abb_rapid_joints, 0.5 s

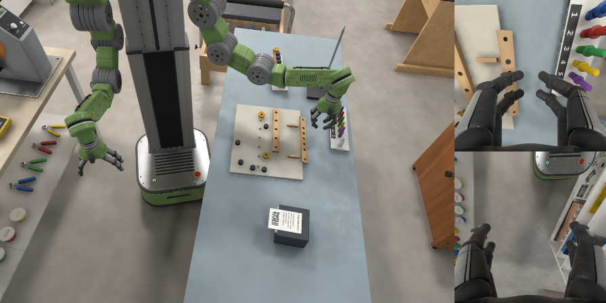R joints 11 -29 69 74 119 149 18, 423 -263 62, 0 0 -100, 0 100 0, 126, tips 18 -74 147, 18 74 147, -18 74 147, -18 -74 147. L joints 58 22 40 47 125 142 -41, 357 644 86, -1 -2 -100, 31 95 -3, 23, tips 18 20 147, 18 -19 147, -18 -19 147, -18 19 147. Torso joints 694. Base. Camera 1169 34 1143, -56 15 -82, 18 98 5
T_ROB_R: MoveAbsJ [11.1,-29.2,68.8,73.6,118.9,149.3,17.8], vmax, fine, tool0;
T_ROB_R: g_MoveTo 126.1;
T_ROB_R: Set_thumb [18.4,-73.9,146.7];
T_ROB_R: Set_index [18.4,73.7,146.7];
T_ROB_R: Set_middle [-18.4,73.7,146.7];
T_ROB_R: Set_ring [-18.4,-73.7,146.7];
T_ROB_L: MoveAbsJ [58.5,22.3,39.6,46.5,125.3,141.7,-41.3], vmax, fine, tool0;
T_ROB_L: g_MoveTo 23.0;
T_ROB_L: Set_thumb [18.3,20.2,146.7];
T_ROB_L: Set_index [18.4,-18.8,146.7];
T_ROB_L: Set_middle [-18.4,-18.6,146.9];
T_ROB_L: Set_ring [-18.4,18.7,146.9];
Set_torso [693.5];
Set_base [0.0,0.0,0.0];

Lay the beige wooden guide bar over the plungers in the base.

T_ROB_R: Set_index [18.4,73.6,146.7];
T_ROB_R: Set_middle [-18.4,73.6,146.7];
T_ROB_R: Set_ring [-18.4,-73.6,146.7];
T_ROB_L: MoveAbsJ [57.2,22.2,39.3,44.2,124.4,144.4,-41.1], vmax, fine, tool0;
T_ROB_L: g_MoveTo 39.7;
T_ROB_L: Set_thumb [18.3,27.3,146.6];
T_ROB_L: Set_index [18.4,-27.3,146.6];
T_ROB_L: Set_middle [-18.4,-28.1,146.7];
T_ROB_L: Set_ring [-18.4,28.3,146.7];
